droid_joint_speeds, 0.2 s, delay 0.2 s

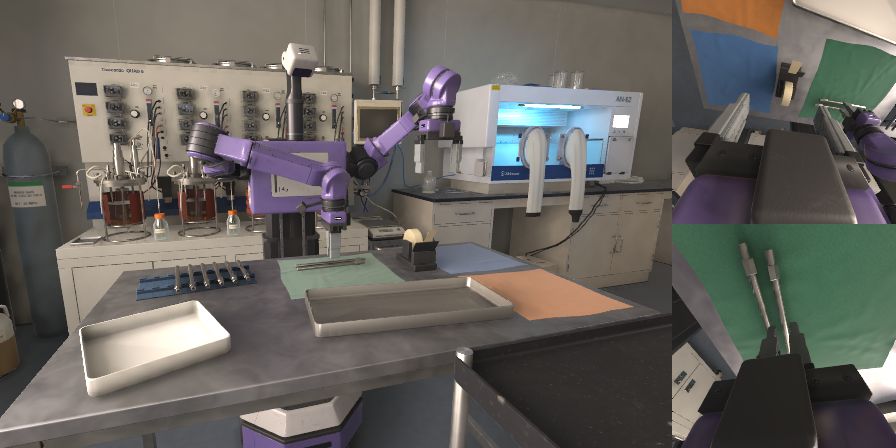R joints 105 13 72 102 -53 -86 21, 407 36 44, 0 0 -100, 100 -1 0, 18. L joints 151 42 39 89 -14 -110 63, 509 292 281, 0 0 -100, 0 -100 0, 94. Torso joints 715. Base. Camera 1364 -243 330, -94 28 -20, 29 96 0

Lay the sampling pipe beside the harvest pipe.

[0.24, 0.43, -0.14, 0.35, 0.07, 0.07, 0.33, 0.81, 0.01, 0.01, 0.00, 0.01, 0.00, 0.00, 0.00, 0.00, 0.000, 0.000, 0.000, 0.00]
